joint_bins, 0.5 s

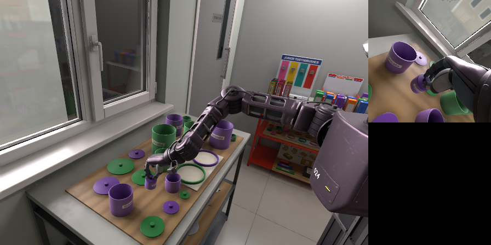R joints 92 30 -120 90 39 -62 105, 615 -141 124, 15 -5 -99, 94 -32 16, 8, tips 14 31 104, 21 50 106, 5 51 106, -9 36 47, -18 35 43. Torso joints 742. Base. Camera 474 487 667, 6 -90 -43, -99 -11 9

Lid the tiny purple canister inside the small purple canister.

153 193 112 195 108 142 109 0 129 129 127 128 128 128 128 128 128 128 128 128 128 128 128 119 128 128 128
